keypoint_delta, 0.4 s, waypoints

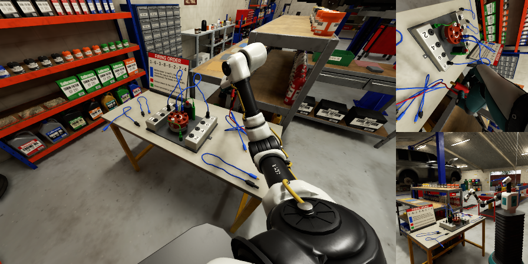R 172 317 598, 47 78 40, -84 26 48, 4, tips 18 33 106, 18 58 109, 6 46 62, -10 43 56, -22 42 51. Base. Head -30 42. Camera 652, 1 69 72, 100 -1 0

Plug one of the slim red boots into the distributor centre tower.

R467444491523461531533455533t503522486i507476481m500500500r500500500l500500500 B500500500
